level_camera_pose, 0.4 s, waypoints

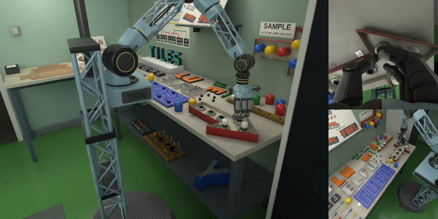R 381 554 1114, -1 100 0, 8 0 -100, 24, tips 0 -23 176, 30 9 174, 0 25 179, -30 11 175. Camera 630, -2 42 91, 100 4 0
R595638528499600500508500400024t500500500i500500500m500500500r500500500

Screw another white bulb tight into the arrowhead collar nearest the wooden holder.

R597638528500600499436500424008t500516494i500502501m500487496r500502500
